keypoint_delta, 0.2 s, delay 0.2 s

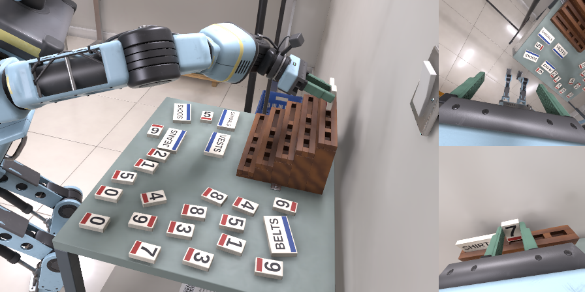R 295 397 813, 92 32 -23, -24 -1 -97, 33. L -115 210 1114, 0 100 0, 21 0 -98, 110. Base. Camera 594, 5 58 82, 100 -8 0

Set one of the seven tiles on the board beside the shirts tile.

R503510500494496467509497530 L500500500 B500500500
